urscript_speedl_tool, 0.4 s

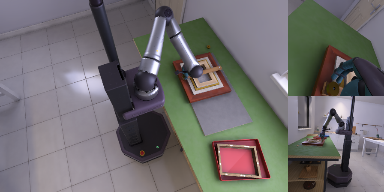R 245 1073 689, 2 100 -1, -6 1 100, 36, tips 15 21 124, 24 72 126, 6 72 126, -10 40 66, -22 39 59. Base. Camera 1989, -4 90 44, 100 4 0

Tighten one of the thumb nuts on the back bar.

speedl(in_tool([0.001, 0.000, 0.001, 0.00, 0.00, -1.98]), a=5)
rq_move(160)
set_thumb([0.000, 0.000, 0.000])
set_index([0.000, 0.000, 0.000])
set_middle([0.000, 0.000, 0.000])
set_ring([0.000, 0.000, 0.000])
set_little([0.000, 0.000, 0.000])
set_base([0.000, 0.000, 0.000])
